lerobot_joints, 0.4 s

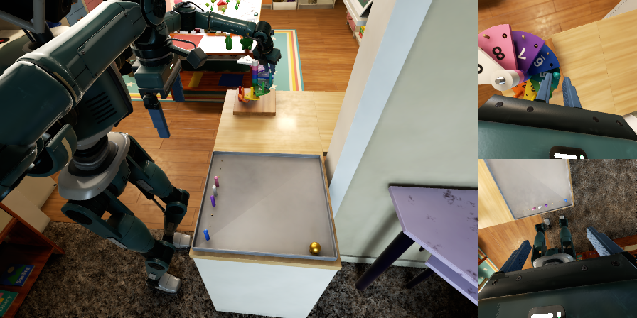R joints 129 38 -93 114 -53 97 -103, 332 -120 469, 0 0 -100, 0 -100 0, 110. L joints 84 63 -94 70 -111 72 72, 539 552 205, 18 33 -93, 87 -50 -1, 22. Torso joints 455. Base. Camera 531 -546 801, -10 67 -74, 99 10 -4
{"right_j1.pos": 129.1, "right_j2.pos": 38.2, "right_j3.pos": -93.1, "right_j4.pos": 113.8, "right_j5.pos": -53.3, "right_j6.pos": 96.8, "right_j7.pos": -103.0, "right_grip.pos": 100, "left_j1.pos": 83.8, "left_j2.pos": 63.3, "left_j3.pos": -94.3, "left_j4.pos": 69.7, "left_j5.pos": -110.6, "left_j6.pos": 72.2, "left_j7.pos": 71.8, "left_grip.pos": 20, "t1.pos": 454.6, "forward.pos": 0.0, "left.pos": 0.0, "turn_left.pos": 0.0}

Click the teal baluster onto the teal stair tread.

{"right_j1.pos": 129.1, "right_j2.pos": 38.3, "right_j3.pos": -93.1, "right_j4.pos": 113.9, "right_j5.pos": -53.3, "right_j6.pos": 96.7, "right_j7.pos": -103.0, "right_grip.pos": 100, "left_j1.pos": 81.4, "left_j2.pos": 62.4, "left_j3.pos": -94.6, "left_j4.pos": 68.0, "left_j5.pos": -110.8, "left_j6.pos": 69.4, "left_j7.pos": 72.1, "left_grip.pos": 20, "t1.pos": 454.7, "forward.pos": 0.0, "left.pos": -0.1, "turn_left.pos": 0.0}
